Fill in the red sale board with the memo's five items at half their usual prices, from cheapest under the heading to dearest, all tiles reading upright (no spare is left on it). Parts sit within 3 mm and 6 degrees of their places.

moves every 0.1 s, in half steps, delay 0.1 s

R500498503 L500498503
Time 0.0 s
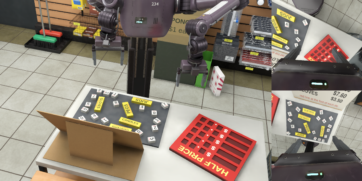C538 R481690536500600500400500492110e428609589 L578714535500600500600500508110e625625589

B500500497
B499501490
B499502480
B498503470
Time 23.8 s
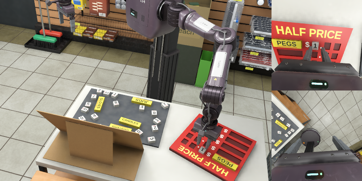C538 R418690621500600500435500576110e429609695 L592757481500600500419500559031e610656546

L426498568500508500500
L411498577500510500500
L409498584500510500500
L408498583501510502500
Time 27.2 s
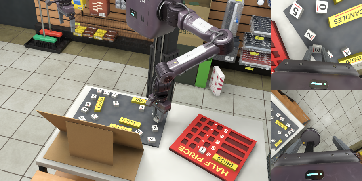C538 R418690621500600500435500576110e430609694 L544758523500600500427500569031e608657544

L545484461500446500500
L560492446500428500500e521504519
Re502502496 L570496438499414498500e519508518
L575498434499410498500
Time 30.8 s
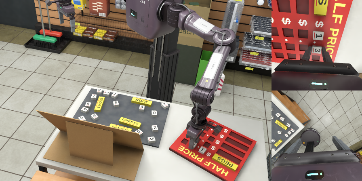C538 R418690621500600500435500576110e430609695 L584764486500600500442500419037e609658545

L498470504
L491466505500502500497
L478468508500502500497
L454480514500504500500
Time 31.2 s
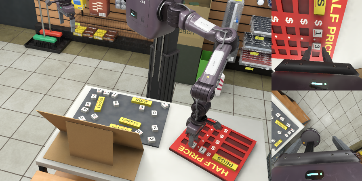C538 R418690621500600500435500576110e430609695 L581757487500600500441500419036e611657547

L431492520500506500500
L408498526500506500500
L392498531500508500500
L386498534500510500500
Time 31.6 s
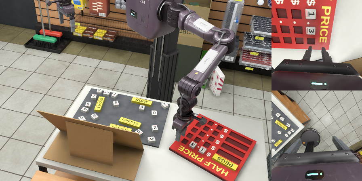C538 R418690621500600500435500576110e430609695 L561757492500600500437500423034e606657542

L387498532500508500500
L386496531501508502500
L387498532501510502500e433500465
L400498529498508501500e434498469
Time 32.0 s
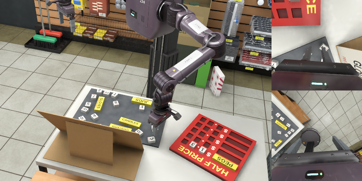C538 R418690621500600500435500576110e430609695 L536757498500600501431500427034e593658535

L415496522498506501500
L441498519500506500500
L462502513
L479506506
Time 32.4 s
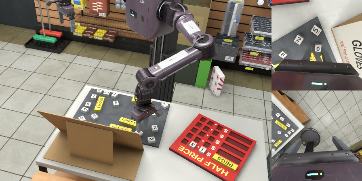C538 R418690621500600500435500576110e430609695 L522757502500600500429500430034e583659531

L491512505
L498512504
L500506503
hold
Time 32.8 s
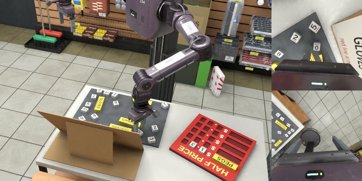C538 R418690621500600500435500576110e430609695 L520759502500600500429500430034e581659531

hold
L500508503
L500516503500502500500
L500518503
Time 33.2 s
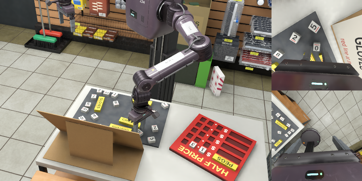C538 R418690621500600500435500576110e430609695 L520762502500600500428500430034e581660530

L501516502
L503512503
L500506503498500501484
L500502503
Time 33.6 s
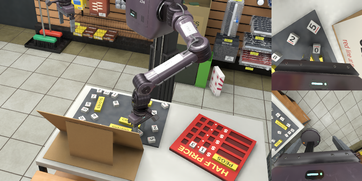C538 R418690621500600500435500576110e430609695 L520765502500600500428500431034e580661530

hold
hold
hold
hold
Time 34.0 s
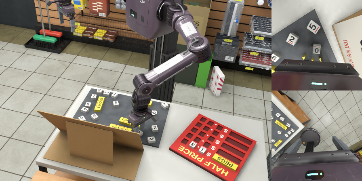C538 R418690621500600500435500576110e430609695 L520765502500600500428499431025e580661530

L501496504
L501484504
L501470502500498500490
L510460500500492500500
L520460499500482500500
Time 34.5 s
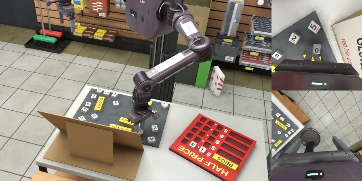C538 R418690621500600500435500576110e430609695 L520761502500600500429499429025e581660531

L540470496500464500500
L559482491500446500500
L580492487502428499500
L595498484502414499500
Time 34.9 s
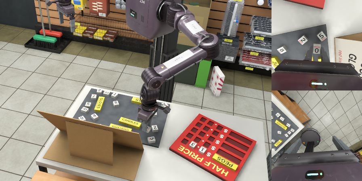C538 R418690621500600500435500576110e430609695 L534755500500600500464500407025e593659535

L600498483500410500500
L600498486500410500500
L600498486500410500500
L598498485499410498500
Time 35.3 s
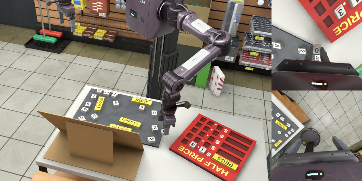C538 R418690621500600500435500576110e430609695 L556755496500600500533500406025e606657542

L587498486499420498500
L571500489500434500500
L551506492500452500500
L536514497500468500500
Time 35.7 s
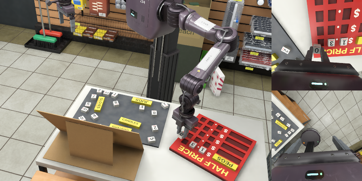C538 R418690621500600500435500576110e430609695 L571756493500600500573500432025e611656547

L520518499499482498500
L508518501
L503514503498498501500
L500508503
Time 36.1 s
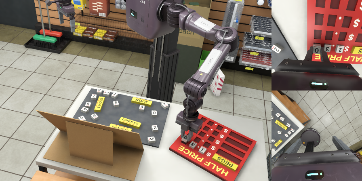C538 R418690621500600500435500576110e430609695 L575760492500600500581500441025e611656547

L500504503
hold
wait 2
L500500503
L500502503500502500500
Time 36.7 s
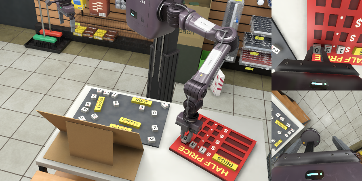C538 R418690621500600500435500576110e430609695 L575761492500600500581500442025e611656547

L501506502
L501508502
L500508503
L500506503
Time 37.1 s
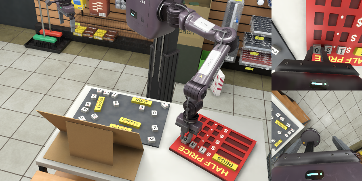C538 R418690621500600500435500576110e430609695 L575763492500600500581500441025e611657546

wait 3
L500498503500500500510
L500498503500500500506
hold
hold
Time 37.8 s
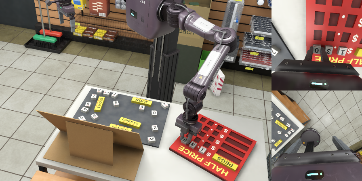C538 R418690621500600500435500576110e430609695 L575764492500600500581500441025e610657546

hold
hold
L501490502
L501476502
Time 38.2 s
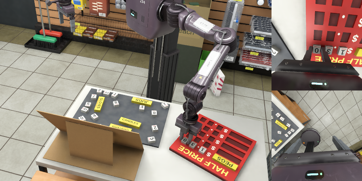C538 R418690621500600500435500576110e430609695 L575764492500600500581500441031e610657546

L495466507500504500510
L487464513500510500500
L470474520500522500500
L446488531500538500500
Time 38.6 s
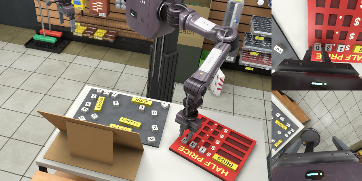C538 R418690621500600500435500576110e430609695 L573757493500600500577500436032e612656548

L423496545499554498500
L405498554499566498500
L394498560500572500500
L393498561500576500500
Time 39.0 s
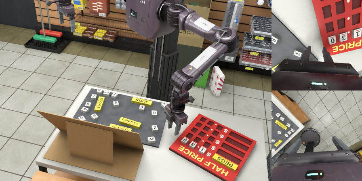C538 R418690621500600500435500576110e430609695 L557756502500600499548499413041e609657545

L393498561500576500500
L393498561500576500500
L394498563500576500500e423512459
L393498561500574500500e414510461
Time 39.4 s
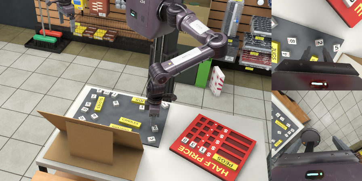C538 R418690621500600500435500576110e430609694 L530757517500600500484500401041e594660535

L391498560500574500500e404510464
L394500563502574499500
L393498561500574500500
L393496561501576502500
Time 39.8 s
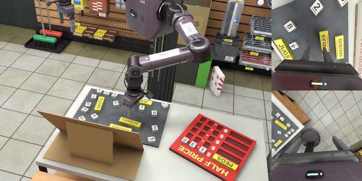C538 R418690621500600500435500576110e430609695 L509757529501600500437500422041e577662530

L394496563501576502500
L394498563500574500500e377486504
L402500557498570501500e382480513
L414496547498560501500e403490520
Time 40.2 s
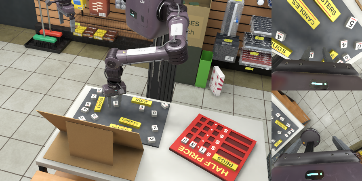C538 R418690621500600500435500576110e430609695 L485757542501600501404501471041e552662529

L435498540500546500500e422500522
L456500528500532500500e445502519
L474504516501520502500e466500512
L488512507500510503500
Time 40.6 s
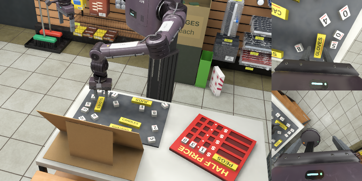C538 R417690621500600500435500576110e430609695 L468757551501600500400501509041e533661534

L497512503
L501510502500502500500
hold
hold
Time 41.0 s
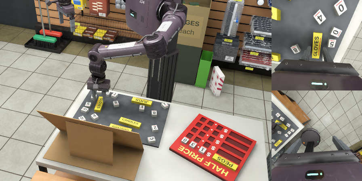C538 R418690621500600500435500576110e430609695 L467759552500600500401500513041e533662534

hold
hold
L503500500
L504500499
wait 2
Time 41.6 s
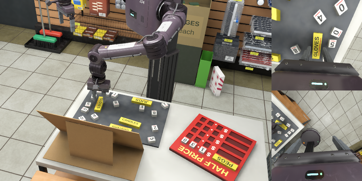C538 R418690621500600500435500576110e430609695 L467760552500600500401500513041e533662534

hold
L503508500
L504516502
L504518502
L501518502
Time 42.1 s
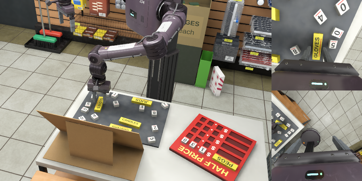C538 R418690621500600500435500576110e430609695 L468762552500600500401500513041e533663534

L501514502
L501506502500498500483
L503502500
hold
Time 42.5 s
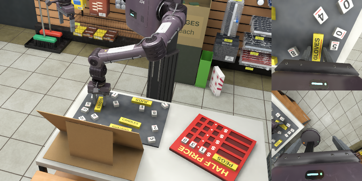C538 R418690621500600500435500576110e430609695 L467765552500600500401500512041e532665535

hold
hold
hold
L501496502
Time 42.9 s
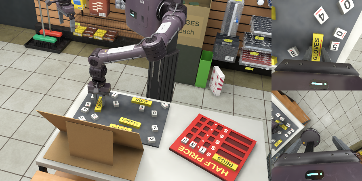C538 R418690621500600500435500576110e430609695 L468765552500600500401500512031e532665535

L501484502
L503470500500500500490
L512462496500492500500
L525460490500482500500
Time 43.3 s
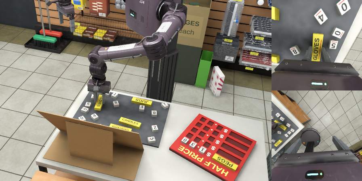C538 R417690621500600500435500576110e430609695 L468761551500600500401500511031e533663534

L548470477500464500500
L572484465500446500500
L596494453501430502500
L612498445500416500500e617498485
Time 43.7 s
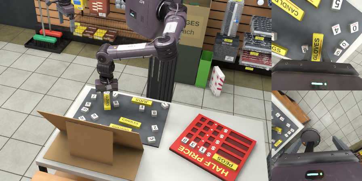C538 R417690621500600500435500576110e430609695 L483755544500600500405500470031e551662529

L620500441500410500500e620494495
L618500443500410500500
L617498444500410500500
L617498444500410500500
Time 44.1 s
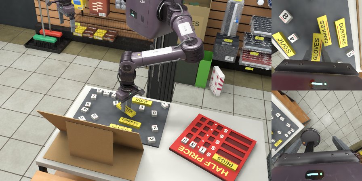C538 R418690621500600500435500576110e430609695 L506755532499600500439500420031e572661529

L617500444502410499500
L617498444502410499500
L615498442499410498500
L617498444499410498500
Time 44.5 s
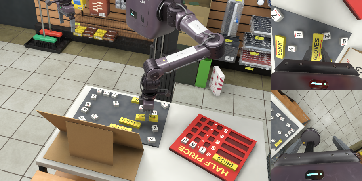C538 R418690621500600500435500576110e430609695 L533755518500600500506500400031e596659536

L615498445500410500500
L615498445500410500500
L615498442499410498500
L615498442499410498500e529496526
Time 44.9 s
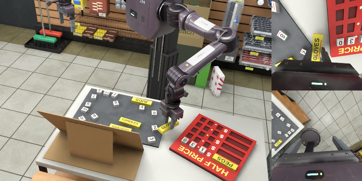C538 R418690621500600500435500576110e430609695 L559755505500600500570500428031e610656546

Re501502494 L615498445500410500500e523502522
L617498444500410500500
L617498444499410498500
L617498444499410498500
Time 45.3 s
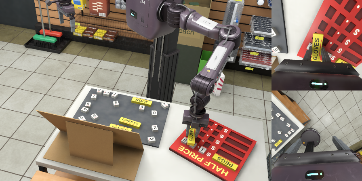C538 R418690621500600500435500576110e430609695 L585755492500600501600500491031e616656551

L615496442499410498500
L612498445499412498500
L600498452499422498500
L584500460497434500500
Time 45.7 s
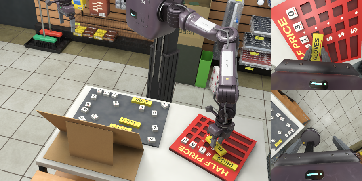C538 R418690621500600500435500576110e430609695 L613756477500600501579500561031e610657546

L561506471497452500500
L540512483499470498500
L522518492499482498500
L512518498
